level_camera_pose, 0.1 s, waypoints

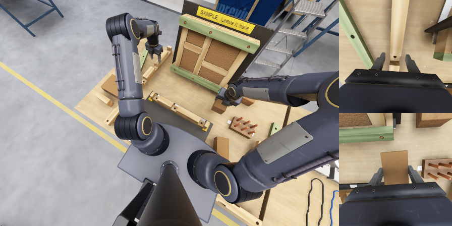R 314 615 310, 12 97 22, 87 0 -49, 69. L -102 658 681, 0 100 0, 85 0 -52, 57. Base. Head 28 69. Camera 754, 0 93 36, 100 0 0
R579654327512597522587500451069 L475664420500600500585500448057 B500500500 E500500

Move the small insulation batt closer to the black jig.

R575666327511597522588500453059 B501500500 E499499
